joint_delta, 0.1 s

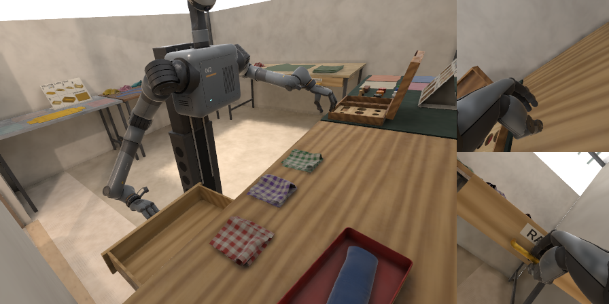R joints -58 3 34 71 143 -77 -136, 9 -383 689, 63 -1 -78, 78 -2 63, 3, tips 16 43 121, 25 64 124, 6 62 124, -14 66 122. L joints -48 59 21 132 32 -39 38, 411 472 963, 21 3 -98, -96 -19 -21, 28, tips 17 -25 124, 26 -69 125, 6 -69 125, -15 -69 121. Torso joints 705. Base. Camera 749 -716 1379, -58 66 -47, 78 61 -11

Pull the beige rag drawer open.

R497499502499501496498527t501483502i501511499m500511499r499508499 L500500500500500500500501t500500500i500500500m500500500r500500500 B500500500
